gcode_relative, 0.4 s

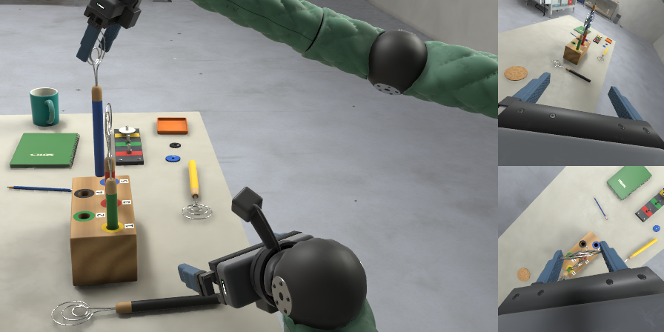R 1064 209 407, 42 16 -89, 34 -94 0, 68. L 517 458 304, 83 -40 -40, -38 -92 13, 110. Camera 82 1008 750, 55 -72 -42, -78 -62 5

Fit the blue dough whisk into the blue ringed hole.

T1 G91 G1 X21.8 Y-36.8 Z-11.0 A0.0 B0.2 C-11.1 S58.4
T2 G91 G1 X0.1 Y-0.1 Z0.0
